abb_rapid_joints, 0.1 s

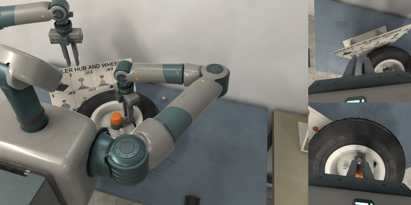R joints 90 28 -97 125 -94 84 -46, 460 -77 161, 0 0 -100, -60 -80 0, 18. L joints 105 44 -92 110 -77 95 -94, 560 220 323, 0 0 -100, 34 -94 0, 27. Torso joints 746. Base. Camera -279 -412 1086, 67 20 -72, 29 -96 1
T_ROB_R: MoveAbsJ [90.2,28.0,-97.1,124.9,-94.1,84.4,-45.9], vmax, fine, tool0;
T_ROB_R: g_MoveTo 18.1;
T_ROB_L: MoveAbsJ [105.4,43.8,-91.6,109.7,-76.8,94.8,-93.7], vmax, fine, tool0;
T_ROB_L: g_MoveTo 26.6;
Set_torso [745.8];
Set_base [0.0,0.0,0.0];

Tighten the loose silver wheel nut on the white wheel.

T_ROB_R: MoveAbsJ [89.0,28.6,-95.7,125.8,-94.4,85.7,-8.3], vmax, fine, tool0;
T_ROB_R: g_MoveTo 0.0;
Set_base [-0.2,0.0,0.0];
